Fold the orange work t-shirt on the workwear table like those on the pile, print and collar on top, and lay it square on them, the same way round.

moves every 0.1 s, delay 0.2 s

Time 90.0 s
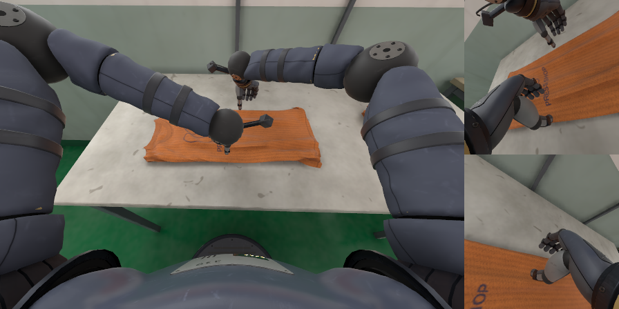C555 R512606392500600499532501595051t515514625i521580625m504580625r487581622l472583609e565538318 L496606334499600504524504403052t515487624i521420625m504419625r487419622l472417609e428526314 E500555

R491507500500491501500 L510507494500508500500
R493506500500491501500 L509507495500508500500
R494506500500492500500 L507507495500508500500
R496506500500492500500 L505506496500507500500
R496506500500493500500 L504506497500506500500
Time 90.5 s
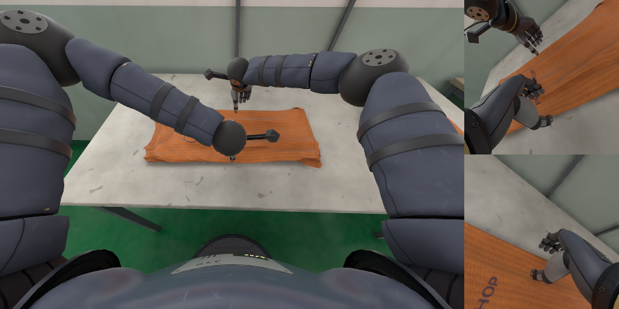C555 R507610392500600499515501599051t515514625i521580625m504580625r487581622l472583609e565540318 L501610330500600504508504400052t515487624i521420625m504419625r487419622l472417609e432528315 E500555

R498506500500494500500 L504506498501506500500
R498505500500495500500 L503505498501505500500
R499502500500497500500
hold
R500500500
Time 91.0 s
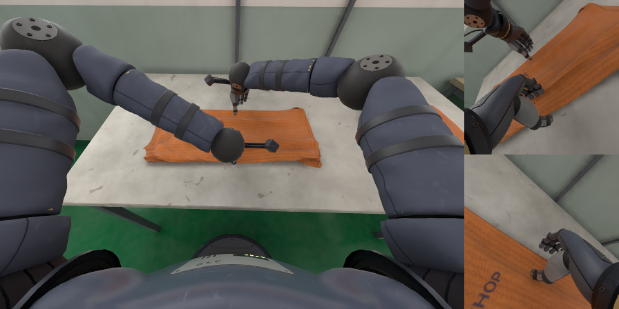C555 R505613392500600499503501600051t515514625i521580625m504580625r487581622l472583609e565543318 L503613329500600505497505400052t515487624i521420625m504419625r487419622l472417609e432530316 E500555

L500500500
R501501501 L500501500
R501505503 L500505502499500500500
R500508504 L501507503
R500509503 L501507503
R500508501500500501500 L500507501
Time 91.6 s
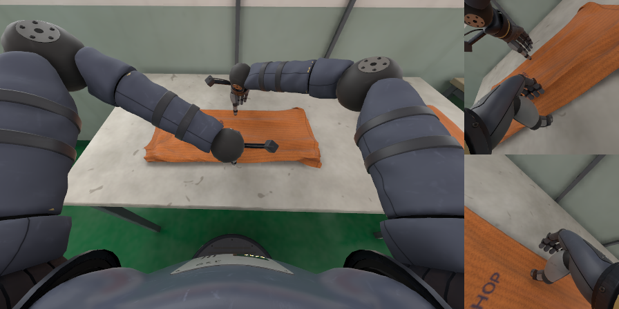C555 R506615393500600499503501600051t515514625i521580625m504580625r487581622l472583609e565544319 L503615330500600504497504400052t515487624i521420625m504419625r487419622l472417609e432531316 E500555

R500507500 L500505499
R500506500500500500500 L500504499
R500505500 L500503500
R500503500 L500503500
R500502499
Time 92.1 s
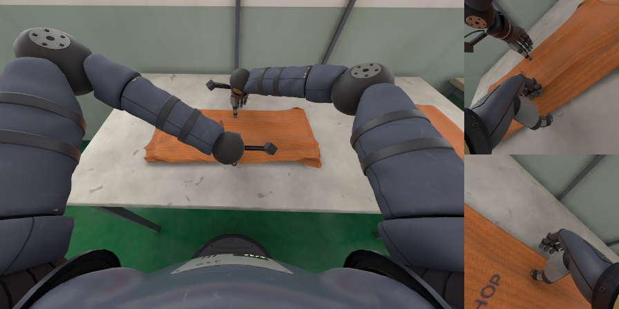C555 R506619394500600499503501600051t515514625i521580625m504580625r487581622l472583609e564546319 L504618330500600504497504400052t515487624i521420625m504419625r487419622l472417609e432533317 E500555

R500501499
R500502500
R500502500 L500501500
L499502500
R500501500 L500502500
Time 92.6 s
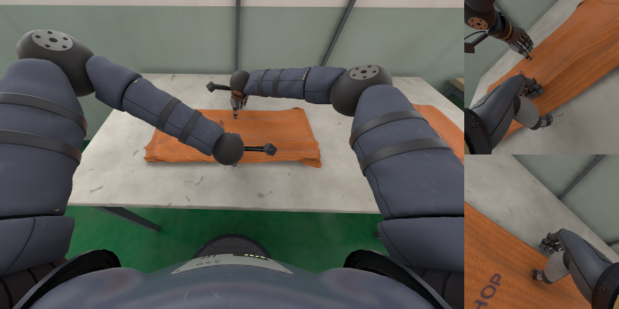C555 R506620394500600498503502600051t515514625i521580625m504580625r487581622l472583609e564547319 L504618330500600504497504400052t515487624i521420625m504419625r487419622l472417609e433534317 E500555

L500501500
hold
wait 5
R499501500 L500502500500500499500
R499502499 L500505500
R499502499 L499505500
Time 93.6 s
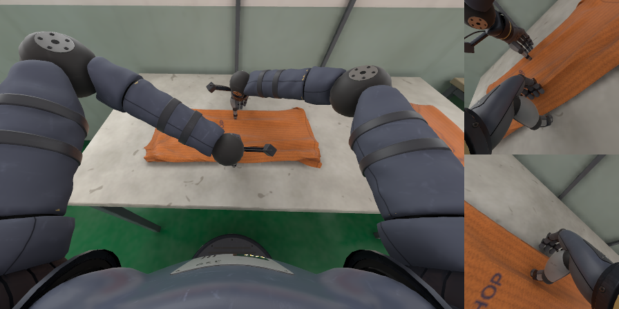C555 R506620394500600498503502600051t515514625i521580625m504580625r487581622l472583609e564547319 L504619330500600504497504400052t515487624i521420625m504419625r487419622l472417609e433534317 E500555

L500504500e498510501
R500502500t501499500 L500503500e494513502
L500502500e496512501
L500502500e498507501
hold
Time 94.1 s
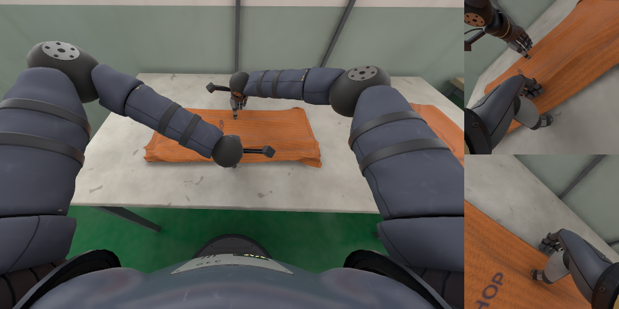C555 R505621394500600498503502600051t515514624i521580625m504580625r487581622l472583609e564548319 L504621330501600504497504400052t515487624i521420625m504419625r487419622l472417609e431538318 E500555

R500502500
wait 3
Rt501498500 Li499500501
Rt502498500
Rt501502500i500497500m500497500r500497500l500496500 Lt500496500i500503500m500503500r500503500l500503500
R499502499t501505500i500495500m500495500r500495500l500495500 L499502501t500495500i500506500m500505500r500505500l500504500
R499502498t500505500i500495500r500495500l500495500 L499502502t500495500r500505500l500504500
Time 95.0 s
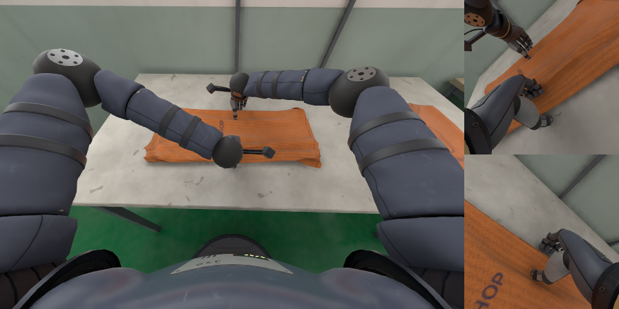C555 R505621394500600498503502600051t515514624i521580625m504580625r487581622l472583609e564548319 L504621330501600505497505400052t515487624i521420626m504420625r487419622l472417609e431540318 E500555

R500502497i500495500m500496500r500495500l500495500 L500501502t500496500i500506500m500505500r500505500l500504500
R500502497t501504500i500495500m500496500r500495500l500495500 L500502502t500496500i500507499m500505500r500505500l500505500
R500502498t501504500i500495500m500496500r500495500l500495500 L500502502t500496500i500507499m500505500r500505500l500505500
R500502498t501504500i500495500m500496500r500495500l500495500 L499502502t500496500i500506500m500505500r500505500l500505500
R501502497i500495500m500496500r500495500l500495500 L500502502t500496500i500505500m500505500r500505500l500505500
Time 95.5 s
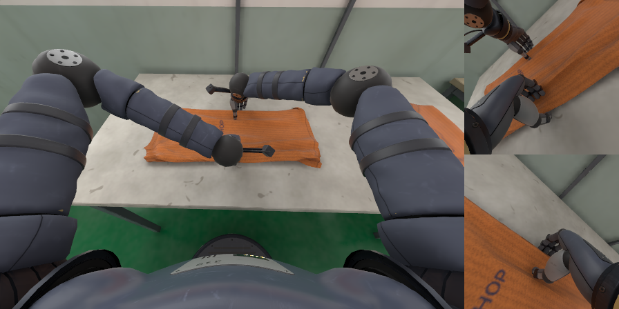C555 R505621392500600498503502600039t514519624i521572625m504573625r487573622l472574609e564548319 L504621332501600505497505400039t515480625i521427626m504426625r487428622l472425609e430540318 E500555

R501502497t501504500i500495500m500496500r500495500l500495500 L500502502t500496500i500505500m500505500r500505500l500505500
R500502498t501503500i500495500m500496500r500495500l500495500 L500503502t500495500i500506500m500505500r500505500l500505500
R500502498t501503500i500495500m500496500r500495500l500495500 L499503502t500495500i500506500m500505500r500505500l500505500
R500502497t501503501i500495500m500496501r500495500l500495500 L499502502t500495500i500506500m500505500r500505500l500505500
R501502497t501503501i500494500m500496501r500495500l500495500 L500503502t500495500i500507500m500505500r500505500l500506500
